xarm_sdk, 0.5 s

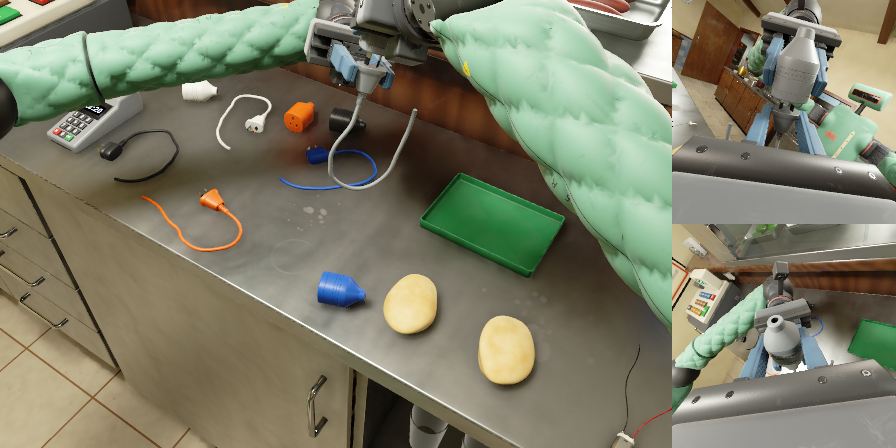R 868 -48 366, 51 63 -58, 58 -75 -30, 41. L 849 -43 318, -70 -68 22, -62 73 30, 35. Camera 321 -343 698, 58 38 -72, 55 -84 0
right.set_servo_cartesian([868.3, -47.5, 365.7, -152.7, -49.0, 16.5])
right.set_gripper_position(318)
left.set_servo_cartesian([849.5, -42.9, 317.7, 54.1, -68.1, -11.6])
left.set_gripper_position(268)

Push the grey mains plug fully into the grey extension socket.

right.set_servo_cartesian([868.6, -47.6, 365.7, -152.6, -49.0, 16.4])
right.set_gripper_position(244)
left.set_servo_cartesian([853.2, -43.8, 327.6, 54.2, -68.1, -11.7])
left.set_gripper_position(195)
